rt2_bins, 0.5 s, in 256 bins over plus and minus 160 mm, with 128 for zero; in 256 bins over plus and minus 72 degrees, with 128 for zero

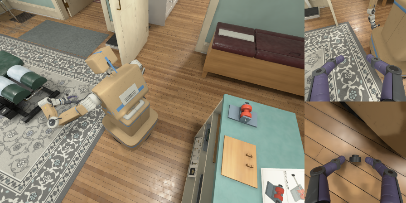R 123 -334 20, -36 35 -87, 70 71 0, 46, tips 0 -31 146, 0 31 147. L 441 252 477, -3 -82 -58, -100 3 0, 51, tips 0 34 146, 0 -34 147. Base. Camera -642 476 1656, 33 -46 -82, -79 -61 2

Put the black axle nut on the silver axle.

0 128 128 128 128 128 128 242 128 143 125 128 109 123 128 128 128 128 128 128 153 128 128 128 128 128 128 128 128 128
